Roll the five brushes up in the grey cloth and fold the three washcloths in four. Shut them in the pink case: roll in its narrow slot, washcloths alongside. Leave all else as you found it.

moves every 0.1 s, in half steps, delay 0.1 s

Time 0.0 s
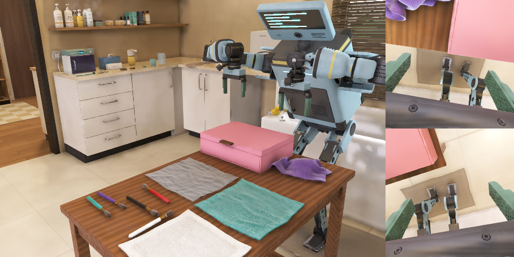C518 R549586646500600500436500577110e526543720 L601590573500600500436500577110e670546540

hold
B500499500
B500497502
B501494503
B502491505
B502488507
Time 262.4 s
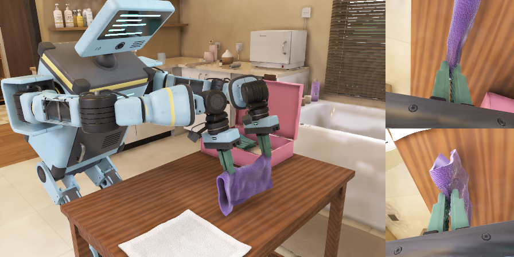C518 R524606469524596487437526573005e438552452 L558606498519596481437527573004e527568582

hold
R500500500499500497500
hold
R500500500500500500500
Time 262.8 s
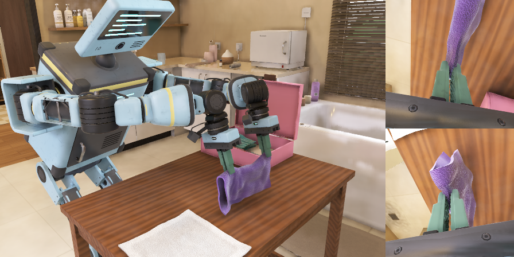C518 R524606469525596486437527573005e437552451 L558606498519596481437527573004e527568582

hold
hold
hold
hold
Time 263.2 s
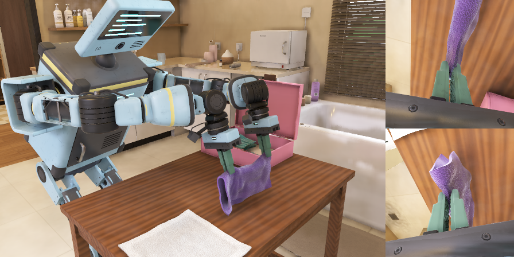C518 R524606469525596487437527573005e437552451 L558606498519596481437527573004e527568582

hold
hold
hold
hold
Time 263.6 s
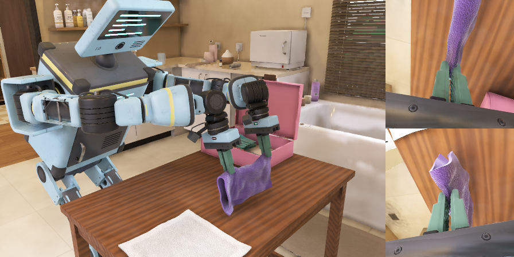C518 R524606469525596487437527573005e437552451 L558606498519596481437527573004e527568582

hold
hold
hold
hold
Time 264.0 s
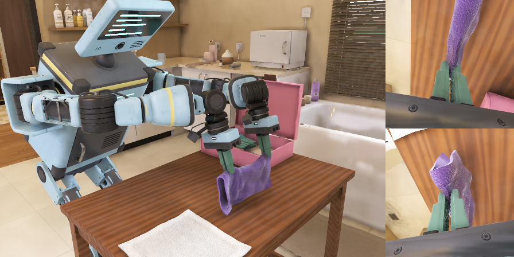C518 R524606469525596487437527573005e437552451 L558606498519596481437527573004e527568582

hold
hold
hold
hold
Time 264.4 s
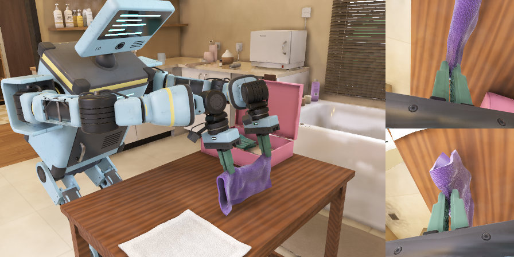C518 R524606469525596487437527573005e437552451 L558606498519596481437527573004e527568582

hold
hold
hold
hold
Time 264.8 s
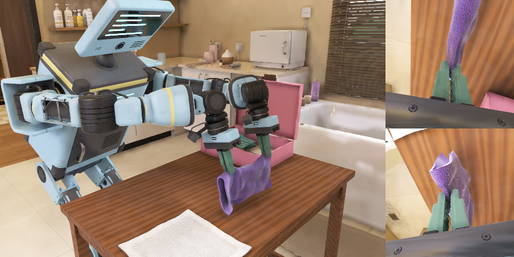C518 R524606469525596487437527573005e437552451 L558606498519596481437527573004e527568582

hold
hold
hold
hold
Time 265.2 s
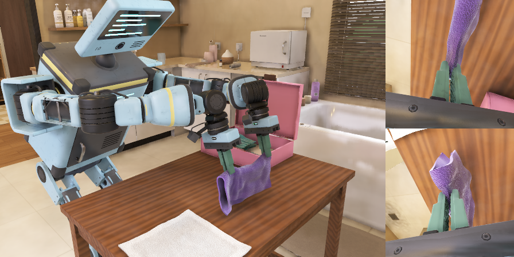C518 R524606469525596487437527573005e437552451 L558606498519596481437527573004e527568582

hold
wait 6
R495508504497500498500 L495506504498500496500
R487514508493500495500 L486514510495500494500
R480522515493498493500 L480524515491500492500
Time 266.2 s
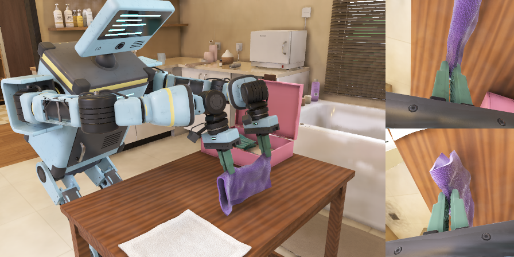C518 R524606470526596486437528573005e437553451 L558606498520596480437528573004e528569583

R476526517490498490500 L475528519490500490500
R475530519488500489500 L474530521490498490500
R476530520490500490500 L474530523488498492500
R478530521491498492500 L474530523488500492500
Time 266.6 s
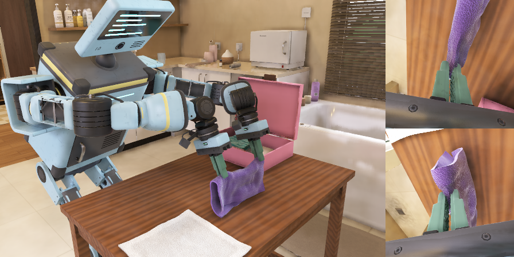C518 R519611473532592479439537570005e434554447 L553612502527593474439537570004e528574592

R477532523490498493500 L476530525490500493500
R479530524492498494500 L476530525492498494500
R479530524492498494500 L476530525493498495500
R479530524492498494500 L475532526495500494500
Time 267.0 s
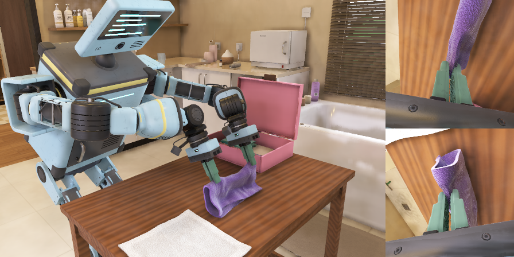C518 R514618478537589473440545566005e433556446 L548618507532589467441546566004e528579602

R477530523493498495500 L476530525493500493500e494514537
R477530523493498495500 L476530525492498494500e494510537
R477532523493498495500 L476530527492498497500
R479530524495500497500 L476530527495498497500
